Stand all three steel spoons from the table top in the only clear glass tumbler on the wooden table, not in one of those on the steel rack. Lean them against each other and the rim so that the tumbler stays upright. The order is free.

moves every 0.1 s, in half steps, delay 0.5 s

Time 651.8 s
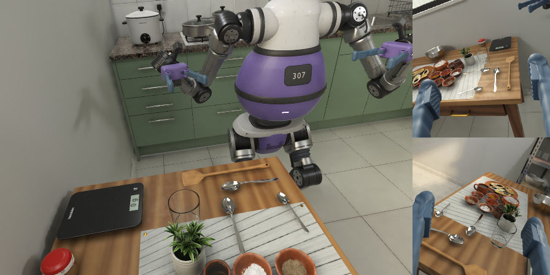C533 R484572432548507413413496451100e486619534 L619562437409507460460505592100e690615512

hold
R500506500 L500506500
R500518500e500518500 L500518500e500518500
R500534500e497536499 L500534500e501536497
R500544500e500544500 L500546500e500544500
R500550500e507544503 L500552500e498544508
R500548500e506542501 L500548500e499542506
R500542500e500540500 L500542500e500540500
R500540500e499540498 L500538500e501540497
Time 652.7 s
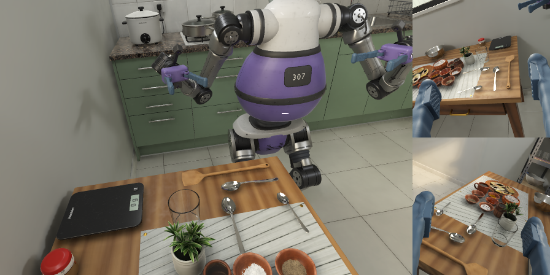C533 R484576432548507413413497451100e487623534 L619566437409507460460504592100e690619512

R500534500e494540499 L500534500e501538494
R500522500e490532495 L500522500e502532489
hold
hold
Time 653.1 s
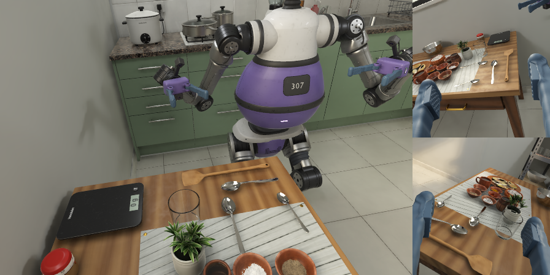C533 R484586432548507413413497451100e488633535 L619577437409507460460505592100e690629513

hold
hold
hold
R508508479507502503460
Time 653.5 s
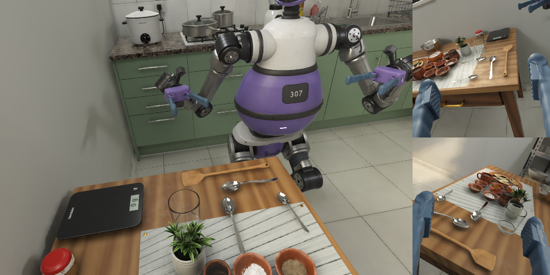C533 R484592432548507413413497451100e486640534 L619582437409507460460504592100e690635511

R518518453513504506460
R525524432521508508460
R528530421527510509500
R530534412530512510460
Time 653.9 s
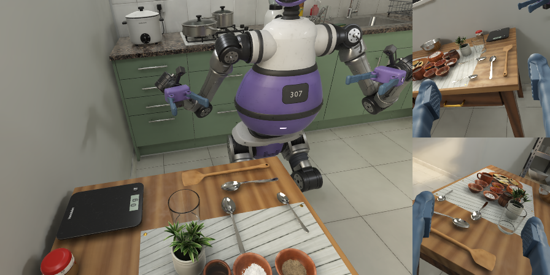C533 R484591432548507413413496451100e486639534 L619582437409507460460505592100e690635512

R531534407530512510474e442470412
R532536404528510511500
R532536404527510509500
R531538407529510508500
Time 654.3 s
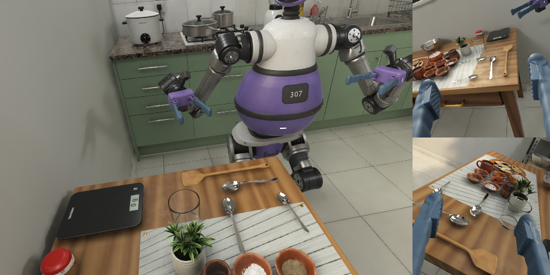C533 R489596420544520413411498455071e480637530 L619582437409507460460505592100e690635512

R529538408529510508500
R528538406529510508500e503464385
R527540407530510510500e525472382
R528542409531510508500e542472383
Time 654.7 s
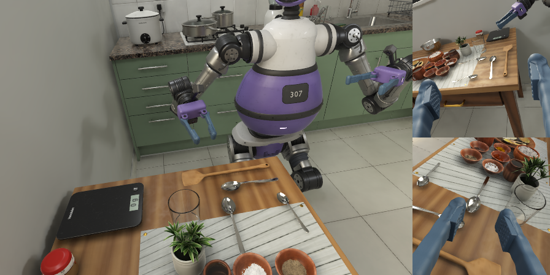C533 R497604397534544417407501462034e465628506 L619582437409507460460505592100e690635512

R527542412531510508500e555472389
R524542418533510510500e564468395
R522540427534512509500e567464403
R520538438533512510500e567462415
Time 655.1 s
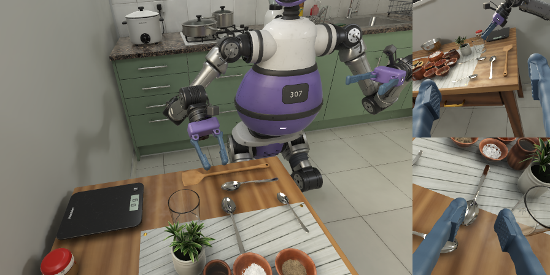C533 R503613376525563427405503470034e465620480 L619582437409507460460505592100e690635511

R516536450530510510500
R511534462523506507500
R509534473516504506500
R506522487
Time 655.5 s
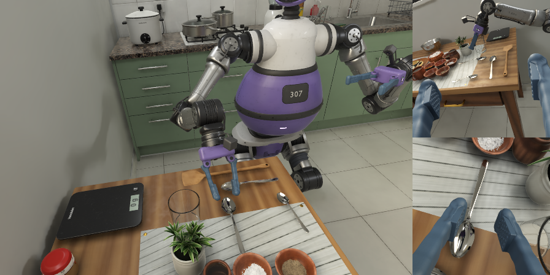C533 R508622358515581444402503478034e478613458 L619582437409507460460505592100e690635512

R504506495
hold
hold
R503516498
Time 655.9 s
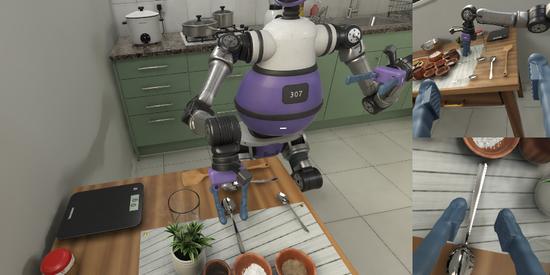C533 R510630349507591459401500484034e489606446 L619582437409507460460505592100e690635512

R507532496502498499500
R506540498
R504538500500498500500
R503530501
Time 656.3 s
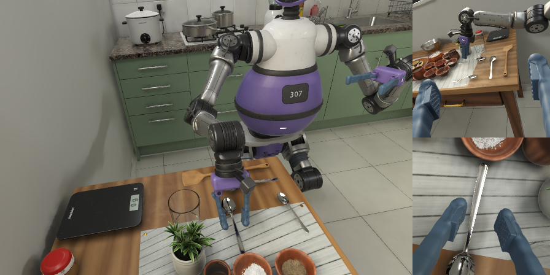C533 R511631349506591459401500484034e490606445 L619582437409507460460505592100e690635512

R502520499
R500510500
hold
hold
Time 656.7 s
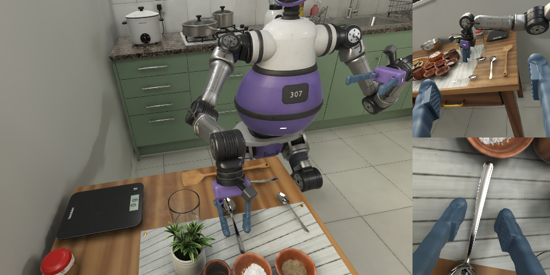C533 R512639348507591460401500483034e491608446 L619582437409507460460505592100e690635512

R500508500500500500490
R500506500500500500490
R500506500502500499490
R499506498502500499490
R502506499500500500476
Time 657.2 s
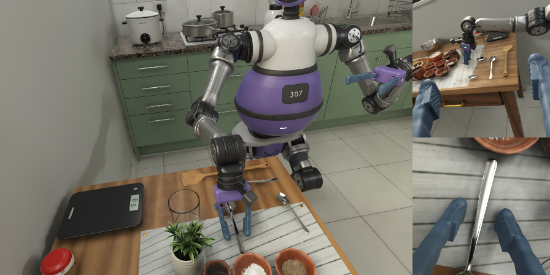C533 R512640348507591460401500483034e491609446 L619582437409507460460505592100e690635512

hold
hold
R500502500
R498498501
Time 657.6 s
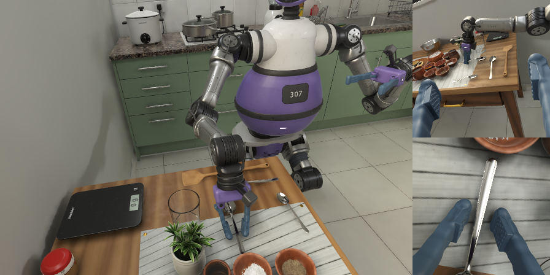C533 R511641348507591460401500483019e491609446 L619582437409507460460505592100e690635512

R496480509499498498500
R496454519497494495500
R493434533493486488500e465506522
R486424542489478483500e454508532
R481418548485474481500e447506536
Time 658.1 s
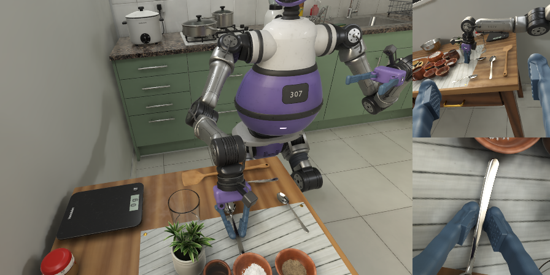C533 R512641348507591460401500483008e491609447 L619582437409507460460505592100e690635511

R478416547483474480500
R474418545483474480500
R472418542483474480500
R469420536480474480500
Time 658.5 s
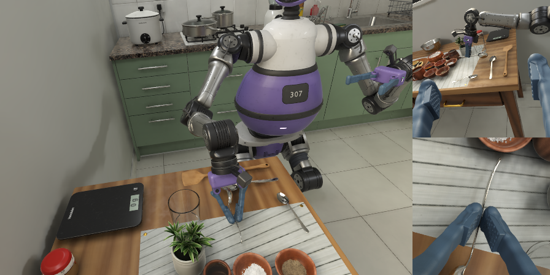C533 R510628355518588456404506473001e483610451 L619582437409507460460505592100e690635511

R465424531478476481500e474498523
R463430521478478481500e485498514
R463436512475478480500e489496509
R460446504475478480500e494494502
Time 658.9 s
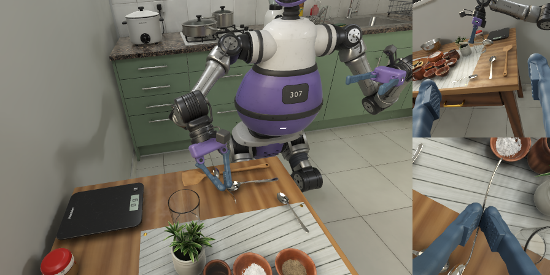C533 R505610365540577450413515453001e472610460 L619582437409507460460505592100e690635511

R461452494474480481500
R463462483474482481500
R464470478474484481500
R467480471472484482500
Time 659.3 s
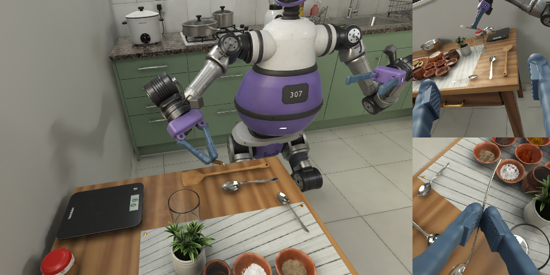C533 R497594370559560447425517436001e467609463 L619582437409507460460505592100e690635511

R470486464472486482500
R478496462473488484500
R484504463474490486500
R493514467480494487500
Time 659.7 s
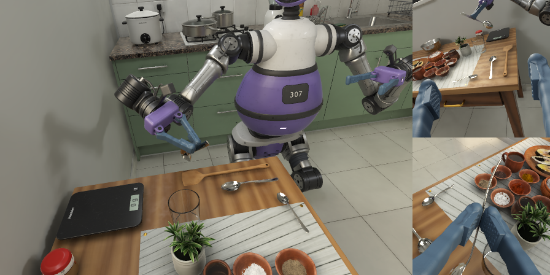C533 R488585367575539447438513423001e468607461 L619582437409507460460505592100e690635511

R501518471486496490500
R504512483492498495500
hold
R500502500
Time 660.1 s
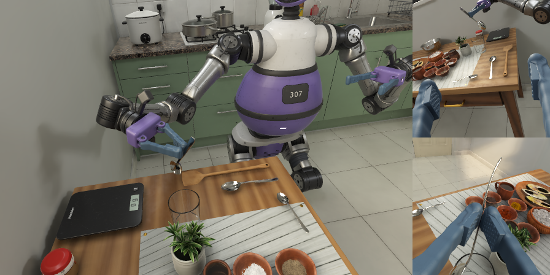C533 R483583360583520449447505415001e471603455 L619582437409507460460505592100e690635511

hold
hold
R516496495500498504500
R532494487499496510500
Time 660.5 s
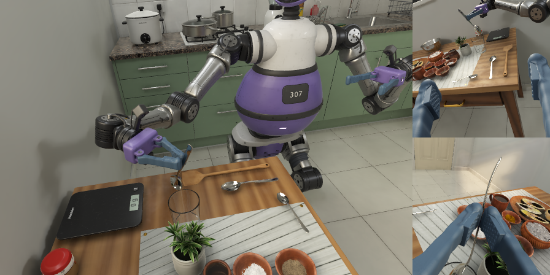C533 R483586355586510450450500414001e474600451 L619582437409507460460505592100e690635511

R538508485498494520500
R531528490497492525500
R517552494499494517500
R503568498500498507500
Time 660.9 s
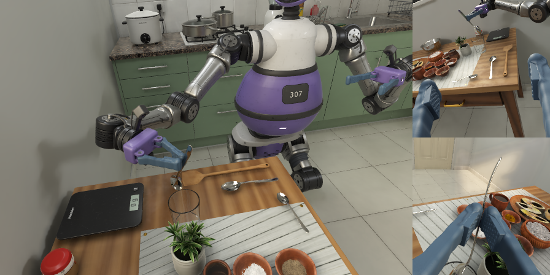C533 R484586355586511450450499413001e475599450 L619582437409507460460505592100e690635511

R497576502
R493574504e509522506
R493560504
R495548503
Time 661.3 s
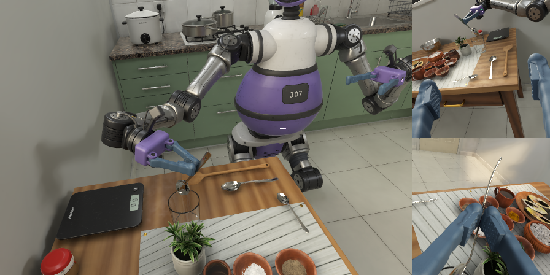C533 R491592353586523454455491411001e477598448 L619582437409507460460505592100e690635511

R495532503
R498518501
R498508501
hold
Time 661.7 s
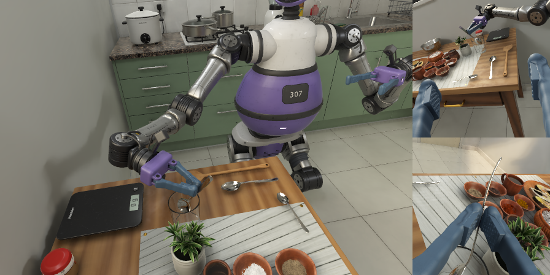C533 R490608353586524454455491411001e478602450 L619582437409507460460505592100e690635512

hold
hold
R500498500500500500528
hold
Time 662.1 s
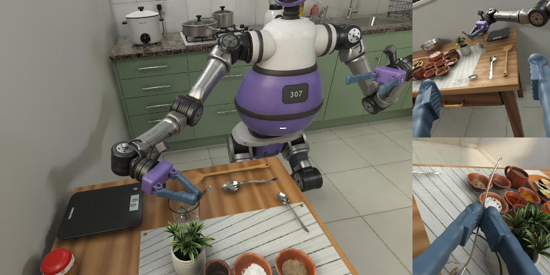C533 R489613353586524454455491411001e478603450 L619582437409507460460505592100e690635512

hold
hold
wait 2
R499492506499498503500
R494476513499498510500
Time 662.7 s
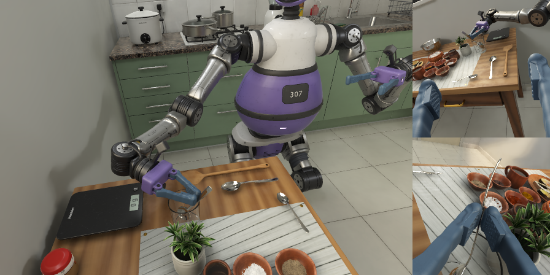C533 R489612354586524454455491411021e478603450 L619582437409507460460505592100e690635512

R498464520499498517500
R510462527500494526500
R525468532499492532500
R537472536500490533500
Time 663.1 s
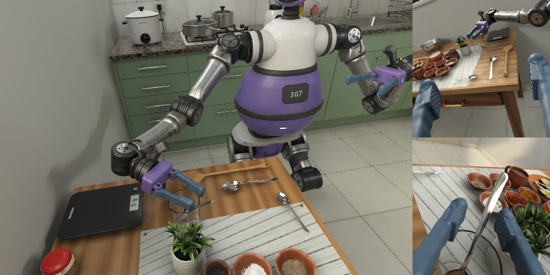C533 R489612354586524455455491411034e478603450 L619582437409507460460505592100e690635512

R546478539501488532500e493508511
R551488543504488533500e496508509
R556500547506486532500
R559508548506484532500
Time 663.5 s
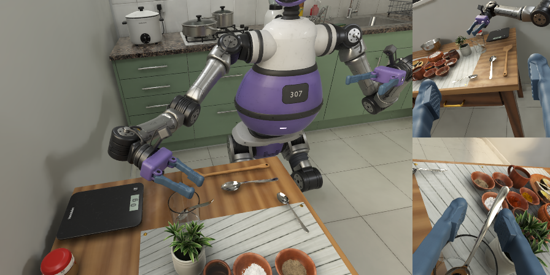C533 R490605359582538457460483410034e474605455 L619582437409507460460505592100e690635512

R562518549507482529500
R563530550510482527500
R560540550513482527500e492496503
R559546548513480527500e491492501
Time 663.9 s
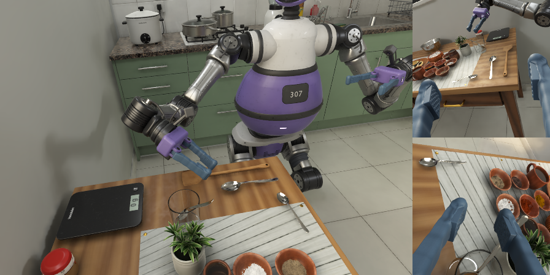C533 R501601368573558464473476407034e472607457 L619582437409507460460505592100e690635512

R555552546513480525500e493486497
R551558543515480524500e500488493
R543560539517480523500e502486489
R536558534517480520500e508488483
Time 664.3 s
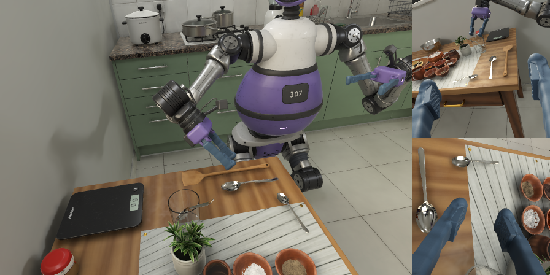C533 R515606379561576477491478403034e471607458 L619582437409507460460505592100e690635512

R527554528515482516500e508490486
R522550519509488511500e505496492
R514536510505494504500
R505516504
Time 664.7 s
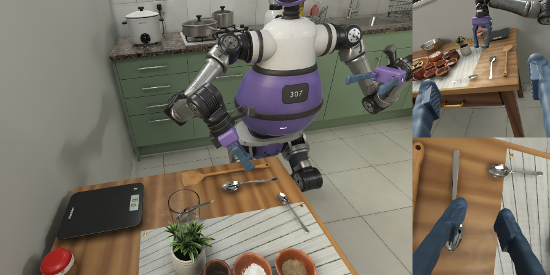C533 R525617388549587492507487401034e470605458 L619582437409507460460505592100e690635512

hold
R500500500
hold
R503508501
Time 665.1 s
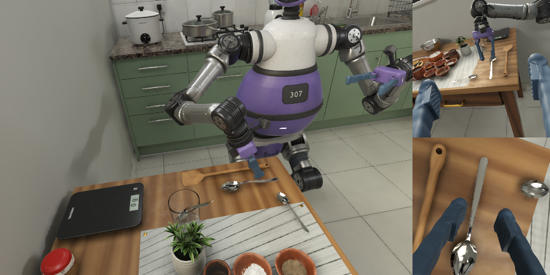C533 R532630394537593507521499402034e472604455 L619582437409507460460505592100e690635511

R510520501
R513532501500498500500
R508538502
R504536502
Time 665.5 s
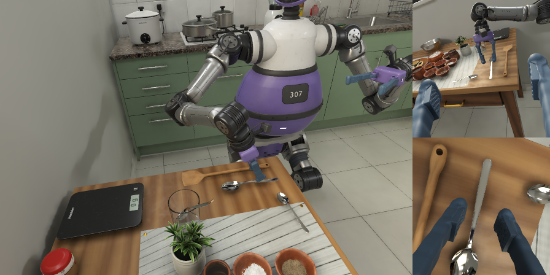C533 R533631394537593508521500402034e472604455 L619582437409507460460505592100e690635511

R501526502
R500514500
R500506500
hold
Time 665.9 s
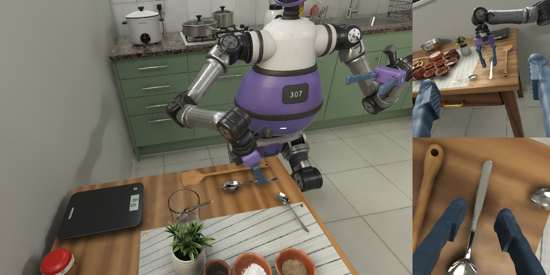C533 R534636395537593508522500402034e473605456 L619582437409507460460505592100e690635511

hold
R500506500501500502490
R500506500501500502490
R500506500500500500490
R500506500500500500490
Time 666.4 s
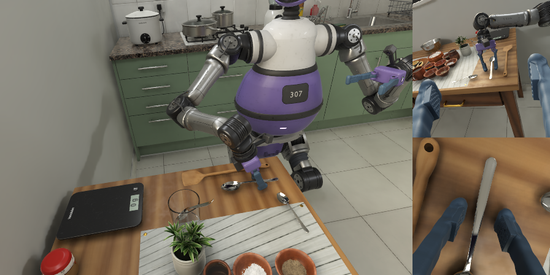C533 R535640395537593508522500402034e473607457 L619582437409507460460505592100e690635511

R500504500500500500490
R500504500500500500490
R500504500500500500492
R500502500500500500487
hold
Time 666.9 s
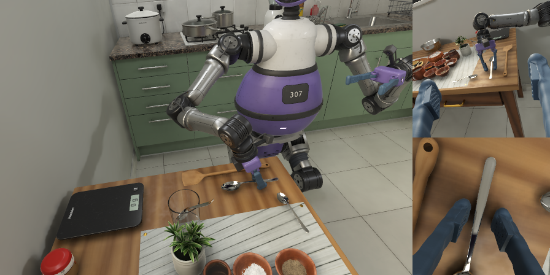C533 R535641395537593508522500402023e473607457 L619582437409507460460505592100e690635511

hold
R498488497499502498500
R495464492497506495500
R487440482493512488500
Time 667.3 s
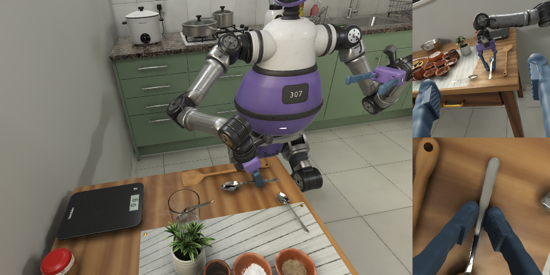C533 R535641395537593508522500402008e473607457 L619582437409507460460505592100e690635511

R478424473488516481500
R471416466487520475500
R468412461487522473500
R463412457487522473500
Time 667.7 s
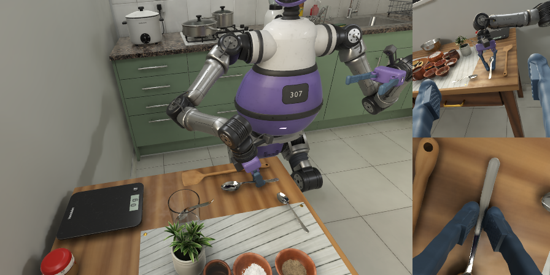C533 R534639394538592507521499402007e472606457 L619582437409507460460505592100e690635511

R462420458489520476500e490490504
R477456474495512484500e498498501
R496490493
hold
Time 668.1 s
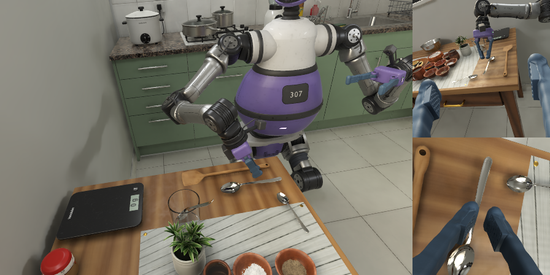C533 R529622388551586494507489401000e467602459 L619582437409507460460505592100e690635511

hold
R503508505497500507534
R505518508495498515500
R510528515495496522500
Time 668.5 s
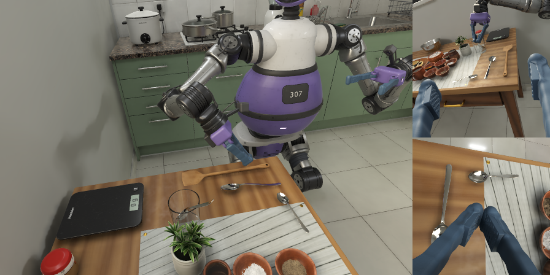C533 R523609381562577482493483402000e465601459 L619582437409507460460505592100e690635511

R513534520496496527500
R514542526499496529500
R517546530500494531500
R516546525502494529500
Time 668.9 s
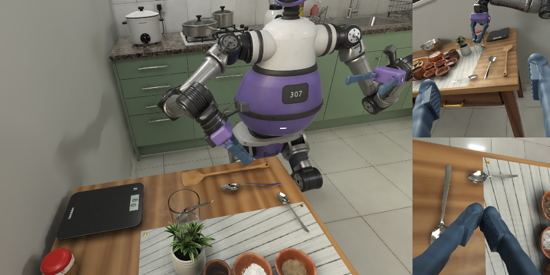C533 R524610382559578481494481402000e465601460 L619582437409507460460505592100e690635511

R513546520504494526500
R510546512506496520500
R509542506503498512500
R505524504
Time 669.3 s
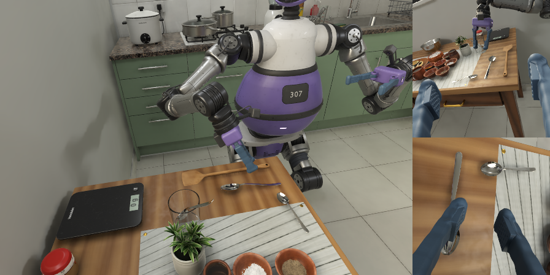C533 R526617386545587481500479402034e465601460 L619582437409507460460505592100e690635511

R501508502501498502500
hold
hold
R504514500499498498493
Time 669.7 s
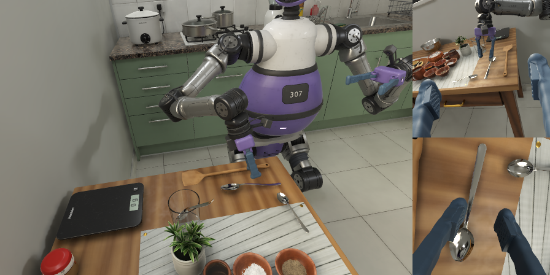C533 R529628391527595485508482402034e468602458 L619582437409507460460505592100e690635511

R508530497
R508538497500498500500
R503538498
R502530499
